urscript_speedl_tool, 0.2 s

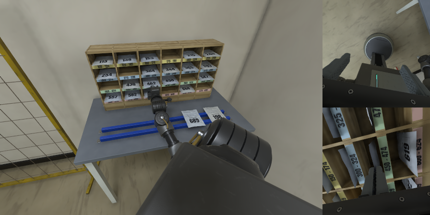R -57 450 766, -21 -1 98, 0 100 1, 3. L -274 112 -48, 0 100 0, 55 0 83, 110. Base. Head -57 39. Camera 1401, 0 63 78, 100 0 0

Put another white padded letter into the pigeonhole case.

speedl(in_tool([0.002, 0.029, 0.098, 0.00, 0.00, 0.00]), a=5) # right
rq_move(255) # right
speedl(in_tool([0.000, 0.000, 0.000, 0.00, 0.00, 0.00]), a=5) # left
rq_move(0) # left
set_base([0.000, 0.000, 0.00])
set_head([0.00, 0.00])
